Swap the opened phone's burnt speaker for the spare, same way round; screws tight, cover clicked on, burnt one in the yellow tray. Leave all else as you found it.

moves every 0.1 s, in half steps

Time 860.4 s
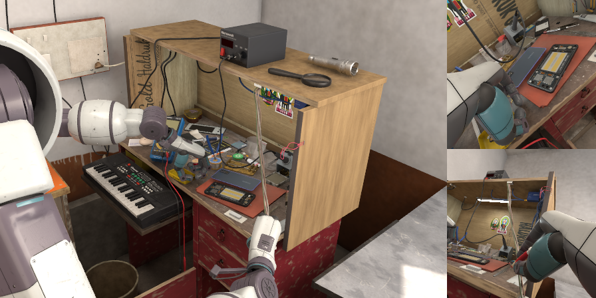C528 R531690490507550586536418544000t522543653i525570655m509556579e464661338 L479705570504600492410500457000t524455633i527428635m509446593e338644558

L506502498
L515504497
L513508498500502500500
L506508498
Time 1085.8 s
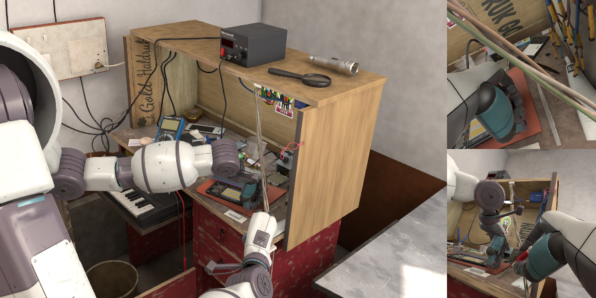C528 R529689493507550586537418544000t522543653i525570655m509556579e464661338 L529708537507600495443500418000t524451633i528433635m509446593e394665514

Lt500498499i500502499m500500497
Li500503499m500501496
Lm500501496
Lm500500496
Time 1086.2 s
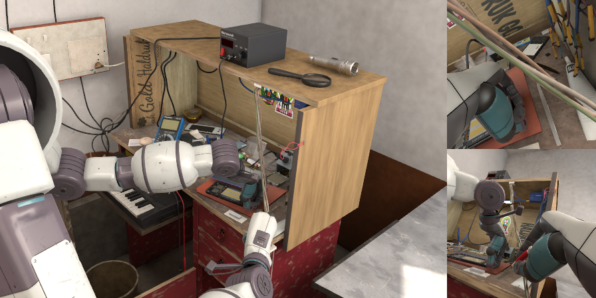C528 R529689493507550586537418544000t522543653i525570655m509556579e464661338 L529708537507600495443500418000t524451633i528434635m509447590e394665514

Lm500500496
Lm500500496
Lm500500497
Lm500499498
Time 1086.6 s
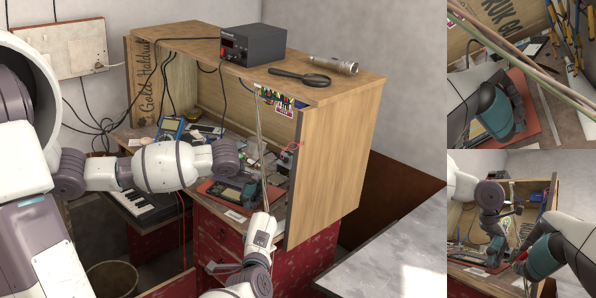C528 R529689493507550586537418544000t522543653i525570655m509556579e464661338 L529708537507600495443500418000t524451633i528434635m509446584e394665514

hold
Lm500499499
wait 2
L500498500
L500496500
hold
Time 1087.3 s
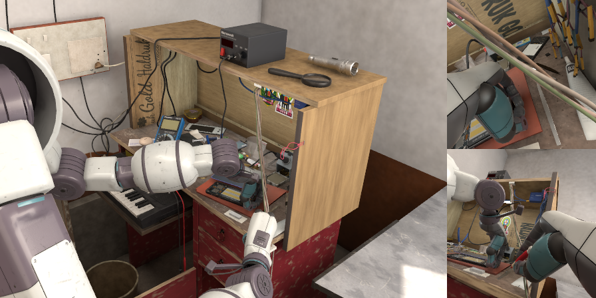C528 R529689493507550586537418544000t522543653i525570655m509556579e464661338 L529707537507600495443500418000t524451633i528434635m509445583e394665514

Li500501499
Lm500500501
hold
Lm500500502
